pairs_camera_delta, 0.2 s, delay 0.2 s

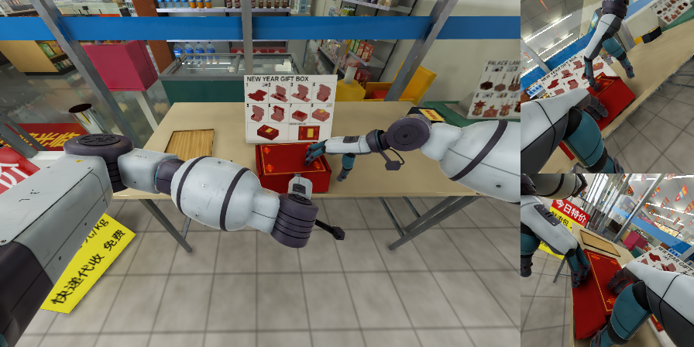R 233 -15 623, -13 59 80, -84 -49 23, 104, tips 21 -1 154, 30 123 154, 6 125 154. L 123 101 587, 4 48 88, -24 86 -46, 104, tips 21 3 153, 30 -118 155, 6 -124 155. Base. Head 0 48. Camera 1345, 0 -67 -74

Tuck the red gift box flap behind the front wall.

R: position x=-9 y=-31 z=-2 rotation rx=-5.1 ry=+4.9 rz=-1.7 grip=-9 thumb thumb_x=+0 thumb_y=+1 thumb_z=-1 index index_x=+0 index_y=-7 index_z=+0 middle middle_x=+0 middle_y=-9 middle_z=+0 | L: position x=-3 y=+0 z=-3 rotation rx=+0.0 ry=+2.0 rz=+1.6 grip=+4 thumb thumb_x=+0 thumb_y=-1 thumb_z=+0 index index_x=+0 index_y=+0 index_z=+1 middle middle_x=-1 middle_y=-8 middle_z=-1
